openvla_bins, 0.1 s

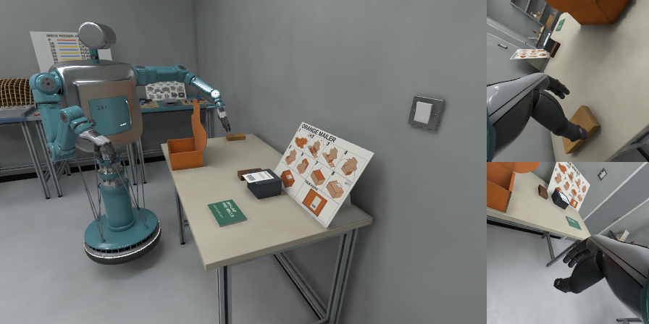R -576 -6 1143, 7 93 37, 93 7 -36, 38, tips 15 20 125, 21 73 125, 4 73 125. L -115 -224 1781, 25 87 44, -30 -36 88, 81, tips 15 1 124, 21 -95 125, 4 -95 126. Base. Camera 1366, 1 -92 -40

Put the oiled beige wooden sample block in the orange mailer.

128 128 128 128 128 128 101 128 128 128 128 128 128 128 128 128 141 128 133 131 127 126 216 128 128 128 128 128 128 128 128 128 128 128 128
